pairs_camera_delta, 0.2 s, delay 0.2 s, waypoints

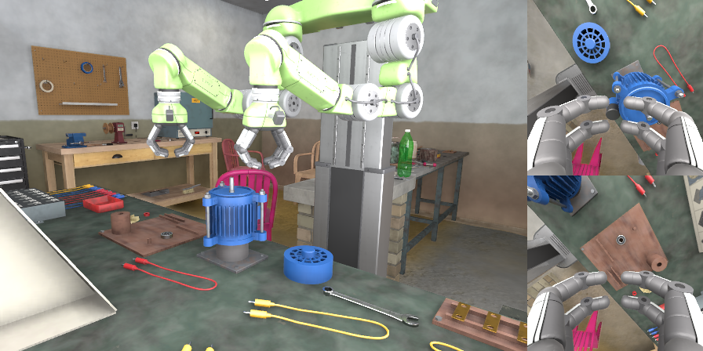R -259 -53 957, -3 96 26, -96 4 -28, 16, tips 19 -17 131, 18 15 131, -18 15 131, -18 -15 131. L -2 -19 792, -3 96 26, -94 6 -34, 17, tips 18 18 131, 18 -15 131, -18 -15 131, -18 15 131. Base. Camera 356, 1 -98 -18

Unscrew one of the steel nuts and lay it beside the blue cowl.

R: position x=+0 y=+1 z=-1 grip=-1 thumb thumb_x=+0 thumb_y=+2 thumb_z=+0 index index_x=+0 index_y=+0 index_z=+0 middle middle_x=+0 middle_y=+0 middle_z=+0 ring ring_x=+0 ring_y=+0 ring_z=+0 | L: position x=-10 y=+42 z=+18 rotation rx=+0.3 ry=+3.8 rz=+0.7 grip=-3 thumb thumb_x=+0 thumb_y=-2 thumb_z=+0 index index_x=+0 index_y=+0 index_z=+0 middle middle_x=+0 middle_y=+0 middle_z=+0 ring ring_x=+0 ring_y=+0 ring_z=+0 | base forward=-1 left=+0 turn_left=+0.0
